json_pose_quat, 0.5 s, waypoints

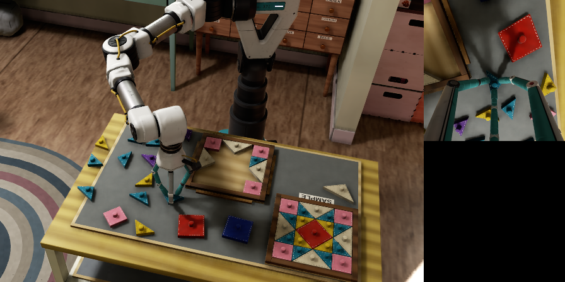R 625 -377 853, 0 0 -100, 41 -91 0, 23, tips 0 -18 199, 15 9 199, -16 9 199. Base. Camera 1579 -434 1992, -71 13 -69, 13 99 5
{"arm": {"position": [0.625, -0.377, 0.853], "rotation": [0.001, -0.978, -0.208, 0.001], "gripper": 0.023, "thumb": [0.000, -0.018, 0.199], "index": [0.015, 0.009, 0.199], "middle": [-0.016, 0.009, 0.199]}, "base": [0.000, 0.000, 0.000]}

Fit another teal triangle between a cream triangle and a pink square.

{"arm": {"position": [0.625, -0.377, 0.851], "gripper": 0.003, "thumb": [0.000, -0.013, 0.199], "index": [0.011, 0.007, 0.199], "middle": [-0.012, 0.007, 0.199]}}
